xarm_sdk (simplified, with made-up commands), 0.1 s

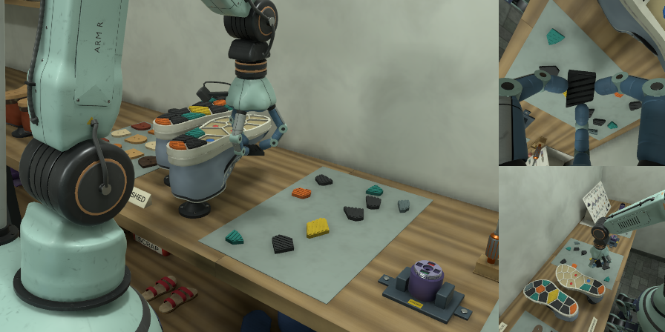R 333 31 169, 0 0 -100, 95 32 0, 34, tips 0 -27 133, 21 13 132, -20 12 131. Base. Camera -301 -620 542, 63 66 -41, 72 -70 0
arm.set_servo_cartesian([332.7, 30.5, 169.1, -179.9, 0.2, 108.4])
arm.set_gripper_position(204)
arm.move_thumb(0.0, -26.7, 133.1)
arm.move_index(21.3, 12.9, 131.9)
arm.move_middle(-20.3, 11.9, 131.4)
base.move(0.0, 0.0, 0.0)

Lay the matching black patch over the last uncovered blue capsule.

arm.set_servo_cartesian([330.6, 62.8, 180.6, -179.8, -0.2, 126.3])
arm.set_gripper_position(116)
arm.move_thumb(0.0, -19.8, 129.8)
arm.move_index(17.0, 5.3, 128.4)
arm.move_middle(-16.4, 8.2, 129.0)
base.move(0.2, 0.1, 0.0)
